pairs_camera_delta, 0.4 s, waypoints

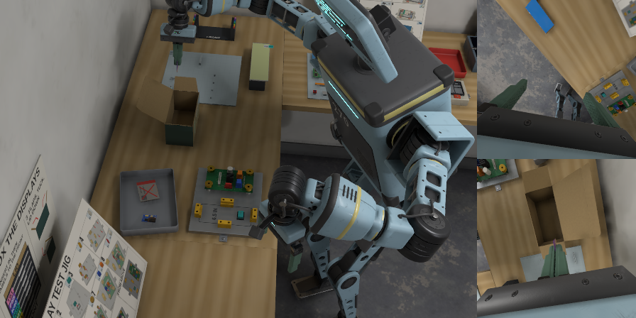R -203 -328 2016, -7 86 50, -100 -9 2, 0. L 90 205 1388, -5 70 71, -53 -62 58, 110. Base. Camera 1430, 5 -70 -71

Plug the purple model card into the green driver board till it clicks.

R: position x=+56 y=+97 z=-92 rotation rx=-0.3 ry=+0.1 rz=-0.2 grip=-1 | L: position x=+0 y=+0 z=+0
